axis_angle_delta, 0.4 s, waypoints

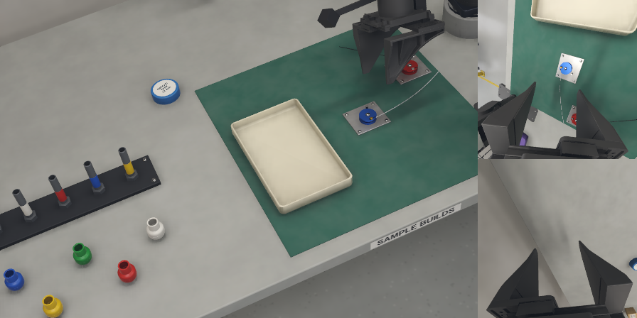R 399 -299 125, 0 -4 -100, -1 100 -4, 75. L 249 150 89, 7 42 -90, 17 -90 -40, 75. Camera 600 992 934, -7 -66 -75, -96 26 -13

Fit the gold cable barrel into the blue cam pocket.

right position: 0.0 0.0 0.0
left position: 0.0 -0.3 0.9; rotation: -0.71 -0.70 0.06 2.2
